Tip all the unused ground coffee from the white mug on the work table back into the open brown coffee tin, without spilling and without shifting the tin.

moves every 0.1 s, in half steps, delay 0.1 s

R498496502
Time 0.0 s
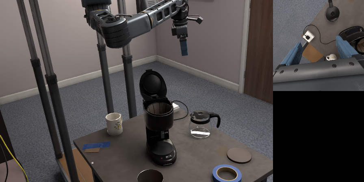C524 R549598575512599510490511401094e474555511

R494498474495506492500
R486500431487514483500
R476502400480518476500
R467504390478516472500
R459508391478514472500e371518490
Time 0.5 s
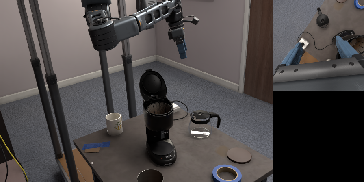C524 R545599557528596496480501402094e456557508

R451510396476510474500
R442512402474506474500
R436514407474502476500
R429516413474500476500
R423518420474496478500
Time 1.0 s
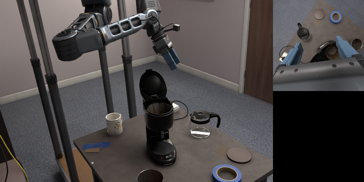C524 R530604531548584474474485404094e419566512

R418520428476492482500
R414522435477490484500
R411524443477488484500e355502592
R408528451477484486500e365454593
R404530458477482490500e382410586
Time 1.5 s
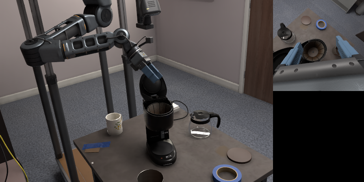C524 R508611513564568464481469407094e380568533

R403532464479480490500e408394580
R401532472479478492500e432396572
R400534478481476493500e449410564
R401538486484472495500e462426555
R399540492484470497500e470452551
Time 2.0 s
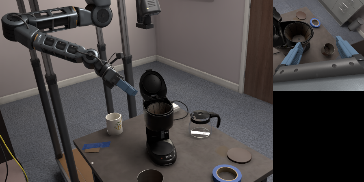C524 R482621505575557467497453412094e362544552

R400542500484470499500e474474546
R400544508486468499500e472500548
R403550520490466503500e472518548
R404552526492466505500e472536550
R409554535495464506500e477542544
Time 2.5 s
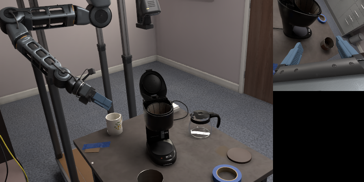C524 R455634507582554483522443421094e354545565

R413558545497462508500e479548542
R424560554499462510500
R435560563503462514500
R450558574507464515500
R464556581511466517500
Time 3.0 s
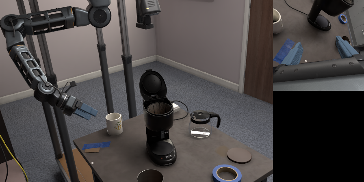C524 R435650522577563511552448433094e352552571

R483554588518470519500
R499552590522474522500
R516548595524478524500
R530542598526482524500
R544538599528486524500
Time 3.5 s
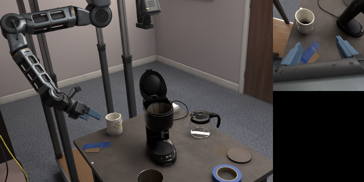C524 R435665546559570540574473438094e359549556

R554532596530490524500e483616541
R555526584528494520500e456684622
R547522564520500520500e484636576
R533514541513500515500
R516502521
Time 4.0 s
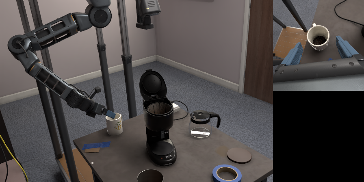C524 R447672565544569557579499439094e358576565

R502498506
hold
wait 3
R500494504
hold
hold
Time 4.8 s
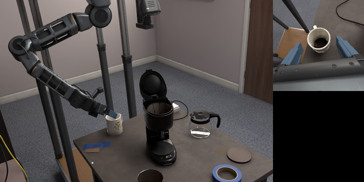C524 R448671566544569558579500439094e358575565

R500502502
R500524506506504496500
R503546510511508491500
R509558515509508491500e510580543
R513558517e513576539
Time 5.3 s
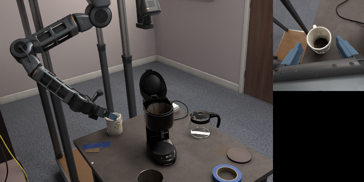C524 R448678567549564559577500436094e359586570

R516554519e516558523
R513550517
R511544515
R509538513
R509532511
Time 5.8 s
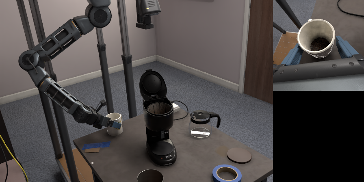C524 R451692571550563559576500435094e363597572

R507526509
R505514508
hold
hold
hold
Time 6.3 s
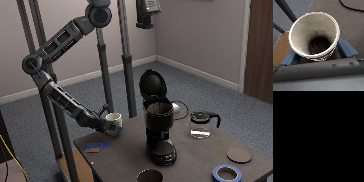C524 R453697573550563559576500436094e365600572

R500498502500500500460
R500498502500500500460
R500498502500500500460
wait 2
R500496500500500500460
R500496502500500500490
R500496502500500500490
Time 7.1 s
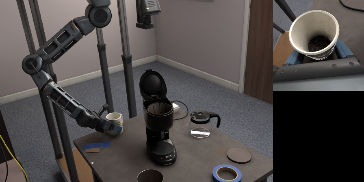C524 R453697573550563560576500436080e365600572

R500482496500502500490
R501458484500504500490
R501442464500512502500
R501444444502524506500e482468501
R502456426505532510500e488478501
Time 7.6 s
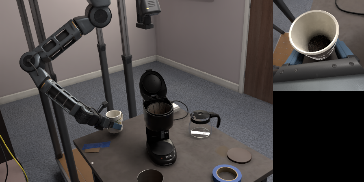C524 R453689567553564556572501431080e362594572

R503466411507534511500
R504474401507534513500
R508478397509532515500
R512482395511532515500
R516482394511532515500
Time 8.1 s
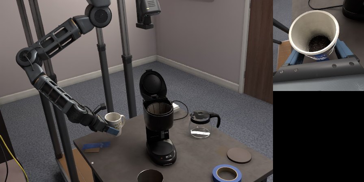C524 R455682542559568544548515413080e364590563

R518484394511530515500
R524484396513530515500
R530482399515530515500
R536480403517530513500
R543480406517530513500
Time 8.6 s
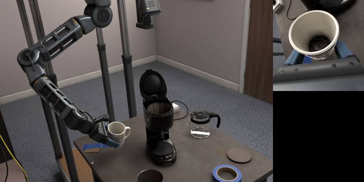C524 R461679514560571536519531407080e374587546

R547482412517530513500
R552480420519528513500
R558478425521528510500
R563476431523528510500
R565476437523528508500
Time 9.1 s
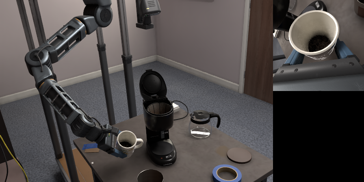C524 R475675492562571533490549413080e391585530

R568476446523528508500
R569476454523526506500
R559478465525526506500
R547482480526526504500
R534488493528524504500
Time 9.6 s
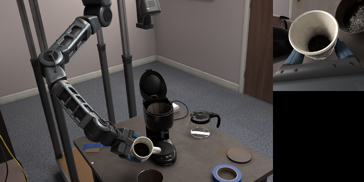C524 R492670480565568534467565432080e406584521

R524492500528522502500
R514494503522516500500
hold
R500496502502502500500
hold
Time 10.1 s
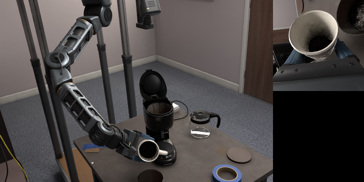C524 R496669479568563537457575450080e409586521

hold
hold
hold
R506496502514508499500
R512496503528516498500
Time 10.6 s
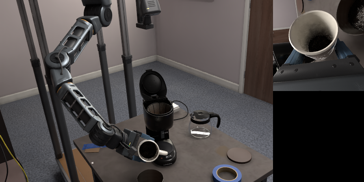C524 R496669479568563537457576451080e410587521

R516498505532520497500
R516496501532522497500
R514498501532522495500
R512498499532522495500
R512500497532520493500
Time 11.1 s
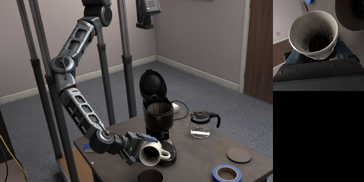C524 R500670479577550540453587484080e415594522

R513498493531520491500
R513498491529522490500
R511494487529522490500
R509490487529520490500
R509484485529520488500
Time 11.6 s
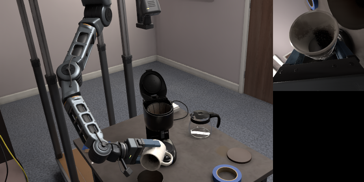C524 R504670476588532536459590518080e420602524

R507482485527520486500
R507482485525520486500
R505484486523518486500
R501484486521516488500
R501484486519516488500
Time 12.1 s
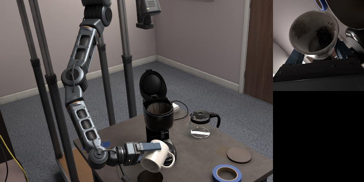C524 R505667472596515526475586545080e423608527

R501482486519516486500
R499484488519514484500
R497482488517514485500
R497484488517516485500
R497482486517516485500
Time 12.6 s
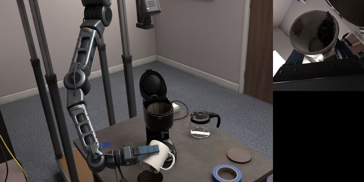C524 R505664468599500513492579561080e423612531

R497484488517514485500
R495484488517514485500
R493486489517516483500
R493486489517516483500
R493486489515516483500
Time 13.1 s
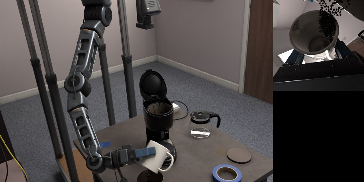C524 R504661464599484498512567573080e422617535

R493488489515514483500
R491490489513514481500
R491492491513514483500
R494492496507510489500
hold
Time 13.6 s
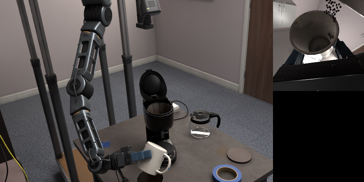C524 R502660461594471483531554578080e423622540

R500494502500500498500
hold
hold
hold
hold
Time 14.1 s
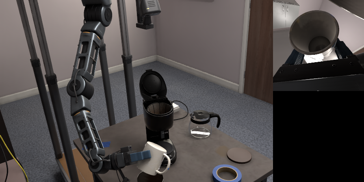C524 R502660461594470482532554578080e423622540

hold
R500492502
hold
hold
hold
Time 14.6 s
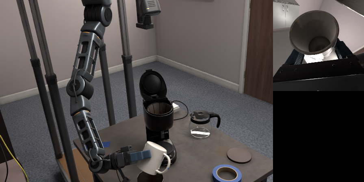C524 R502659461594470482532554578080e423622540

R505498510491492511500
R509502517482482522500
R512502521478478524500
R512506523478478524500e501464468
R510508523476478524500
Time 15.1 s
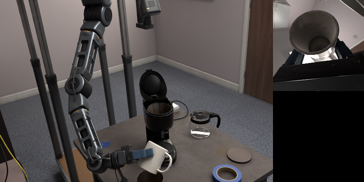C524 R504661464598483496514566573080e422616535

R508508521476478524500
R506512524476478522500
R504512524474478520500
R502512524471478518500
R500510524471478518500
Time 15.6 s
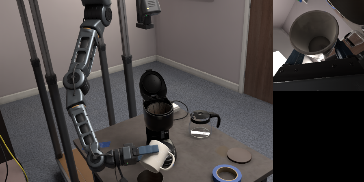C524 R505665469598505518486582556080e423609529

R498512524471478518500
R496512522471478516500
R494510523471478514500
R492508521469478513500
R489504519469478513500
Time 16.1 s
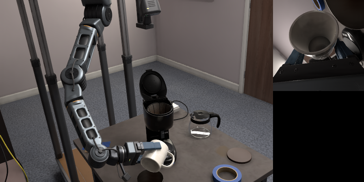C524 R504669475591526533464589528080e421603525

R489502519469478511500
R487496517469478511500
R487494515469478509500
R485490513466480507500
R483490513468478507500
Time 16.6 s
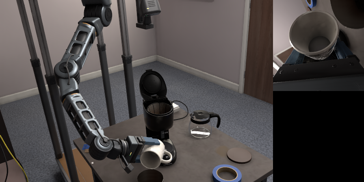C524 R501670479580545540453588494080e414595522

R483488509468478505500
R483490507466478503500
R481492508466478501500
R480490504468478501500e480470496
R482492501468480501500
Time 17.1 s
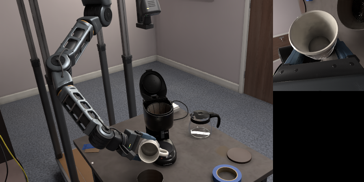C524 R497669481570560538455579458080e408587521

R482494501468478499500
R474498506468478497500
R467502509469476494500
R452508524471474494500
R439512539473472492500
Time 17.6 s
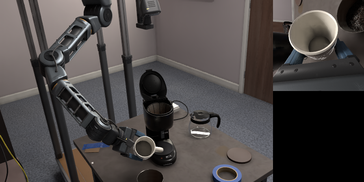C524 R490670482564569534469564429080e400584524

R428514552473472492500
R427514560475472490500
R429514568475470490500
R434514576477470488500
R440514583479470488500
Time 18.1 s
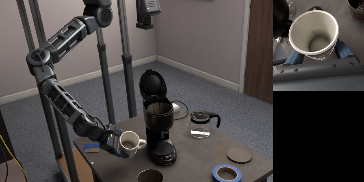C524 R471675497561572533495545411080e382586537

R445514591479470486500
R452512596479470486500
R458510602481468485500
R466510607485468483500
R473510613487468483500
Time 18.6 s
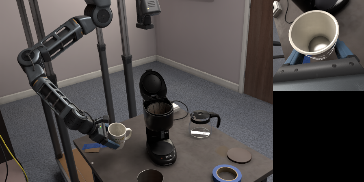C524 R458679521561571537525526407080e368589556

R479510616487468483500
R483510616487466483500
R487512613489464483500
R491514611491464483500
R496520605493464485500
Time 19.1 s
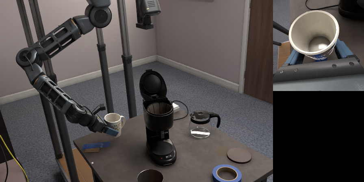C524 R453683551559566547556509417080e361592571

R498526596495464486500
R498536578497470490500
R497542558500476494500
R499540534500486498500
R499532516
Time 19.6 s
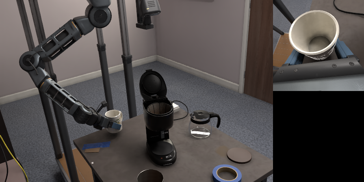C524 R452693571551563559576500435080e364599573

R498516506
hold
R498496500
hold
hold
R500496502
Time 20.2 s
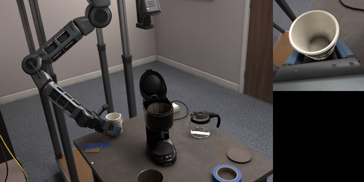C524 R452697572550563559576500435080e365600573

hold
R500498502
hold
hold
R500498502500500500514
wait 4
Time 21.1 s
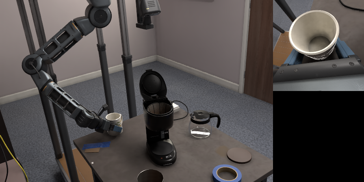C524 R452697572550563559576500435092e365600573

hold
R496482498
R489452491
R485426483
R482410479e470440502
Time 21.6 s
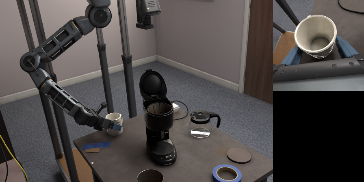C524 R450689570550563559576500435094e362594572

R480400480e468436507
R478392480
R482388481
R485386483
R489410487
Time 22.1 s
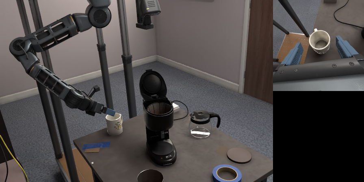C524 R446662564550563559576500435094e354575573

R494452495
hold
hold
hold
hold
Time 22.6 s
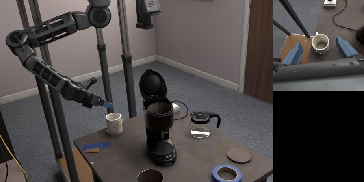C524 R445656563550563559576500435094e353571574

hold
hold
hold
hold
hold
